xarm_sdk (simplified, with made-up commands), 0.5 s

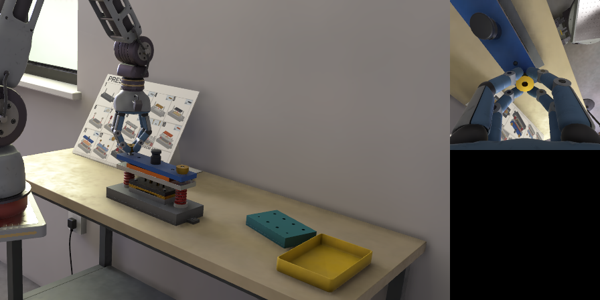R 653 173 945, 0 0 -100, -99 11 0, 4, tips 19 -10 146, 18 10 147, -18 10 147, -18 -11 147. Camera 214 -1160 1308, 46 85 -25, 89 -46 8
arm.set_servo_cartesian([653.2, 173.5, 945.1, -180.0, 0.1, -96.2])
arm.set_gripper_position(27)
arm.move_thumb(18.6, -9.9, 146.5)
arm.move_index(18.4, 10.1, 146.7)
arm.move_middle(-18.4, 10.5, 146.8)
arm.move_ring(-18.4, -10.6, 146.8)

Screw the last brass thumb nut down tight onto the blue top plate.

arm.set_servo_cartesian([653.1, 173.4, 937.3, -180.0, 0.1, -118.0])
arm.set_gripper_position(16)
arm.move_thumb(18.0, -9.6, 146.4)
arm.move_index(18.4, 8.8, 146.3)
arm.move_middle(-18.4, 9.5, 146.5)
arm.move_ring(-18.4, -9.4, 146.3)
